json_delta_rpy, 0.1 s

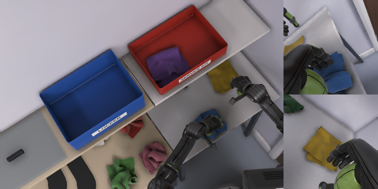R 498 -315 117, 0 0 -100, 98 -19 0, 43, tips 15 18 124, 21 76 126, 4 75 126, -12 76 121, -28 78 109. L 416 -115 61, 0 0 -100, -8 100 0, 63, tips 15 -8 124, 21 -85 125, 4 -86 126, -13 -86 122, -28 -88 109. Base. Camera 51 321 1932, 36 -13 -92, -55 -83 -10

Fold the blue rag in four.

{"right": {"grip": 0.45}, "left": {"position": {"x": 0.0, "y": 0.3, "z": -3.1}, "grip": 0.61, "thumb": {"thumb_x": -0.1, "thumb_y": -5.0, "thumb_z": 0.2}, "index": {"index_x": 0.0, "index_y": 2.2, "index_z": 0.0}, "ring": {"ring_x": 0.0, "ring_y": 4.2, "ring_z": 0.0}, "little": {"little_x": -0.1, "little_y": 4.0, "little_z": 0.0}}}
